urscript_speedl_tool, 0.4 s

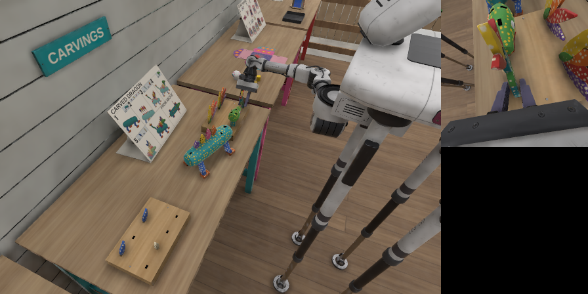R 138 855 1158, -22 81 -55, -92 2 38, 23. Base. Camera 933, 1 72 69, 100 -2 0

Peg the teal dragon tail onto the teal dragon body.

speedl(in_tool([0.006, 0.001, -0.008, 0.00, 0.00, 0.00]), a=5)
rq_move(255)
set_base([0.000, 0.000, 0.000])
